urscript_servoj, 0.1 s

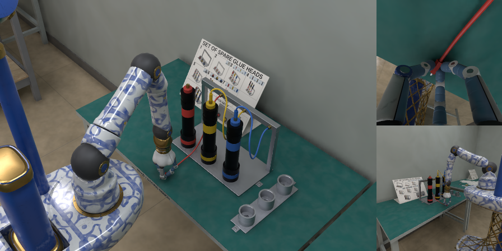R joints -17 57 -1 117 5 5 96, 412 104 737, 0 0 -100, 10 -99 0, 8, tips 0 -17 147, 10 6 145, -5 6 146. Torso joints 597. Base. Camera -322 -867 2132, 49 55 -68, 74 -67 0
servoj([-0.2976, 1.0029, -0.0102, 2.0501, 0.0846, 0.0935, 1.6745])
rq_move(240)
set_thumb([0.000, -0.017, 0.147])
set_index([0.010, 0.006, 0.145])
set_middle([-0.005, 0.006, 0.146])
set_torso([0.597])
set_base([0.000, 0.000, 0.0000])

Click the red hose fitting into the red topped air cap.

servoj([-0.2977, 1.0039, -0.0104, 2.0496, 0.0847, 0.0929, 1.6747])
rq_move(255)
set_thumb([0.000, -0.011, 0.144])
set_index([0.006, 0.004, 0.143])
set_middle([-0.001, 0.000, 0.142])
set_base([0.000, 0.000, -0.0001])
